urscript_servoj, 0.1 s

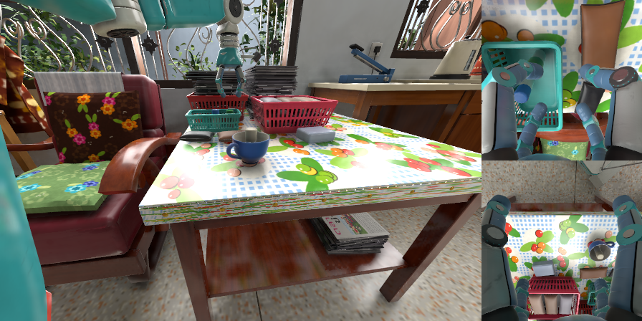R joints 135 34 -77 82 124 -98 -11, 419 5 328, 0 0 -100, 0 100 0, 126, tips 0 -73 123, 72 0 123, 0 72 123, -72 0 123. L joints 86 66 -56 61 87 -100 103, 602 445 139, -1 -1 -100, -1 -100 1, 56, tips 0 35 123, 35 0 123, 0 -34 123, -35 0 123. Torso joints 183. Camera 154 56 178, 71 55 -45, 61 -79 0
servoj([2.3542, 0.5998, -1.3513, 1.4259, 2.1662, -1.7068, -0.1838]) # right
rq_move(0) # right
set_thumb([0.000, -0.073, 0.123]) # right
set_index([0.072, 0.000, 0.123]) # right
set_middle([0.000, 0.072, 0.123]) # right
set_ring([-0.072, 0.000, 0.123]) # right
servoj([1.4953, 1.1549, -0.9797, 1.0720, 1.5260, -1.7433, 1.8043]) # left
rq_move(143) # left
set_thumb([0.000, 0.035, 0.123]) # left
set_index([0.035, 0.000, 0.123]) # left
set_middle([0.000, -0.034, 0.123]) # left
set_ring([-0.035, 0.000, 0.123]) # left
set_torso([0.183])

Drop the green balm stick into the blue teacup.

servoj([1.5255, 1.0818, -1.0006, 0.8516, 1.4755, -1.7170, 1.6537]) # left
set_ring([-0.034, 0.000, 0.123]) # left
